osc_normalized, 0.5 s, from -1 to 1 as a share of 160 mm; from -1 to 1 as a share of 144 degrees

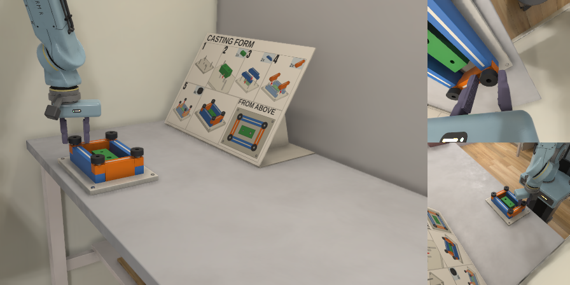R 392 141 69, 0 0 -100, -93 36 0, 36. Camera 87 -837 390, 57 76 -31, 81 -59 4

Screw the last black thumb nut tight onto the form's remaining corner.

[0.026, -0.105, 0.003, -0.001, -0.001, 0.447, -0.01]
